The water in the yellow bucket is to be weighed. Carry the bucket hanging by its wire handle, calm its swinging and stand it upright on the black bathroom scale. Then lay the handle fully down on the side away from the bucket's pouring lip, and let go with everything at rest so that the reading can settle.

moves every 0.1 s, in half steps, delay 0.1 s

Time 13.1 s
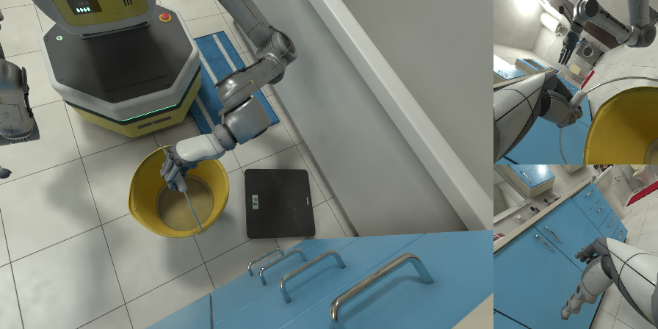C569 R405599265574518435434497425104t509490633i525612635m507613635r489613631e354672331 L479639286466578448581553527000t518451632i520441634m506447632r488442631e546638393

L590486488501448498500t504468482r501505498
L592486489501446498500t504468482
L595486493499444497500t504468482
L596486495498444499500t504468482e468558520
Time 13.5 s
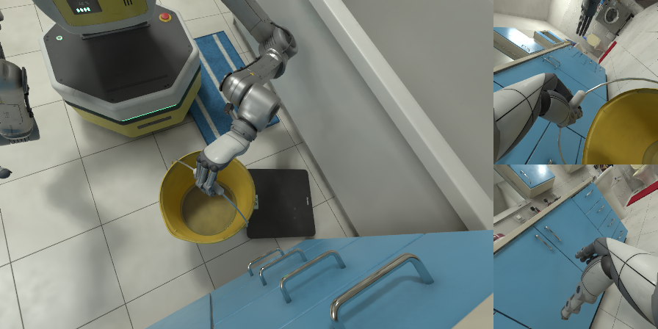C569 R405599265574518435434497425104t509490633i525612635m507613635r489613631e354672331 L499639282488579440565552555000t518451632i520441634m506447632r489443631e549641402

L594488499498444499500t504468482e459560511
L593488501499444497500t504468482e459552502
L594486504500442496500t504468482e460544496
L595488506501442498500t504468482e460538487
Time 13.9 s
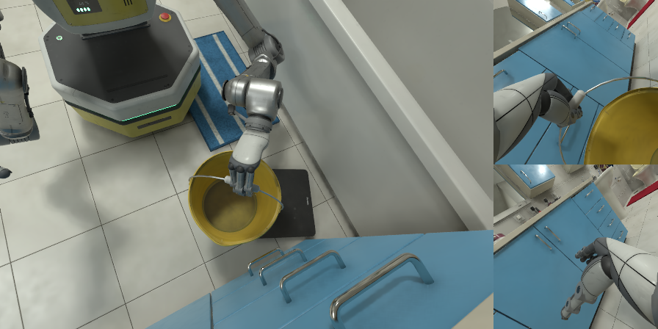C569 R405599265574518435434497425104t509490633i525612635m507613635r489613631e354672331 L520639282512578439539553575000t518451632i520441634m506447632r489443631e542652406

L593488510501444498500t504468482e460534485
L591490513501444498500t504468482e462528482
L590490515501444498500t504468482e466522479
L591490520502444496500t504468482e469516476
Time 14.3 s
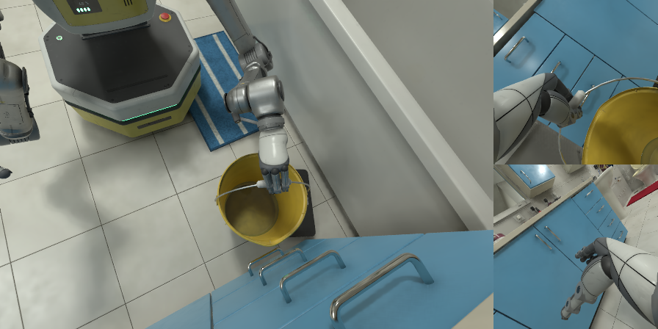C569 R405599265573518435434497425104t509490633i525612635m507613635r489613631e354672331 L542640284534579449507553585000t518451632i520441634m506447632r489443631e534660404

L585492522502446496500t504468482e474510476
L580490523502450496500t504468482e478506476
L575492523501452498500t504468482e484502474
L571490523501456498500t504468482
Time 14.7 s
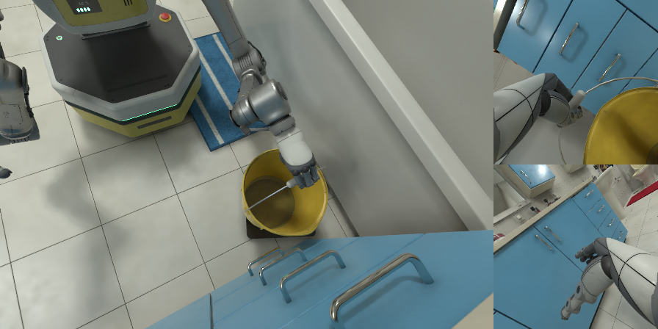C569 R405599265573518435434497425104t509490633i525612635m507613635r489613631e354672331 L563641289552579466473552581000t518451632i520441634m506447632r489443631e527663399

L560488523501462498500t504468482
L550486520501468498500t504468482
L540486518503472499500t504468482
L531486515503478499500t504468482
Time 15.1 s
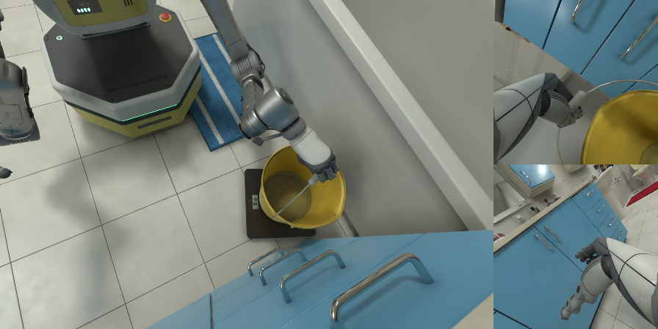C569 R405599265573518434434497425104t509490633i525612635m507613635r489613631e355672331 L574642293558579478456552573000t518451632i520441634m506447632r489444630e526662396

L521484512501484498500t504468482
L514484509501488498500t504468482
L508484506501492498500t504468482
L505486504501494498500t504468482
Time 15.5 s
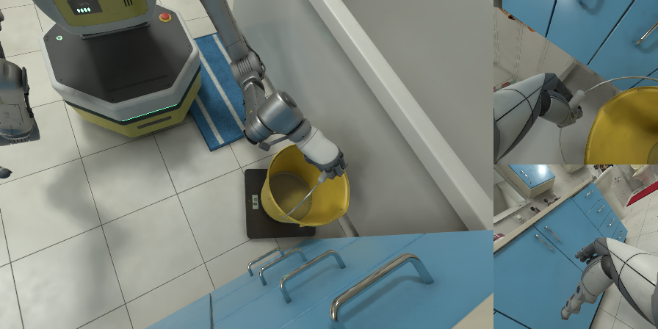C569 R405599265573518434434497425104t509490633i525612635m507613635r489613631e355672331 L579642296560579485448552568000t518451632i520441634m506447632r489443631e526661394

L501486503t504468482
Lt504468482
L495484502502500501500t504468482
L495484502t504468482
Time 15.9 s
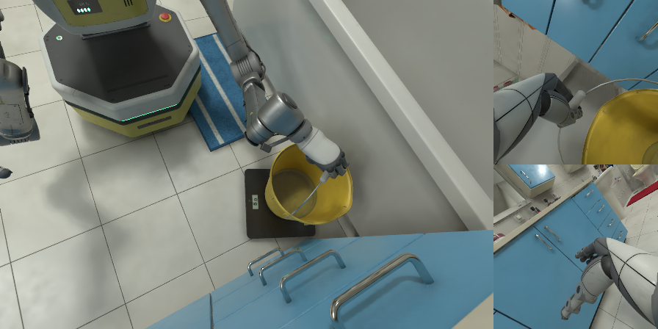C569 R405599265573518435434497425104t509490633i525612635m507613635r489613631e355672331 L580642296561578487447552567000t518451632i520441634m506447632r489443631e526661393

Lt504468482
L497490501t504468482
L496496500t504468482
L496504503t504468482
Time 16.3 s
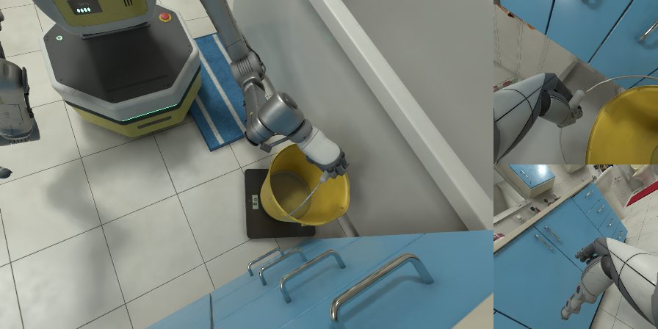C569 R405599265573518434434497425104t509490633i525612635m507613635r489613631e355672331 L580642296561579487447552567000t518451632i520441634m506447632r489443631e526660393

L496510503t504468482
L496510503t504468482
L495508502500500500500t504468482
L496502500t504468482
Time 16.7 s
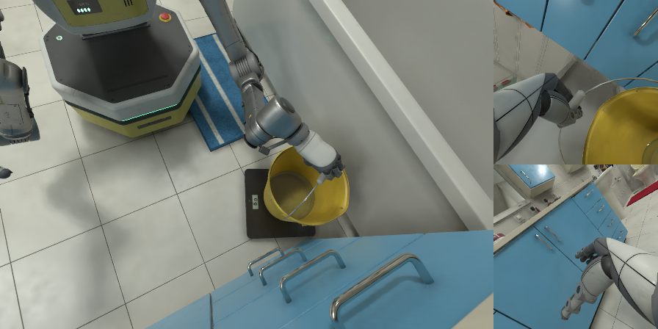C569 R405599265573518435434497425104t509490633i525612635m507613635r489613631e355672331 L580647296561578487447552567000t518451632i520441634m506447632r489443631e525662394

L496500500t504468482
L497500501t504468482
R499498502 Lt504469482i501521490
Lt504469482
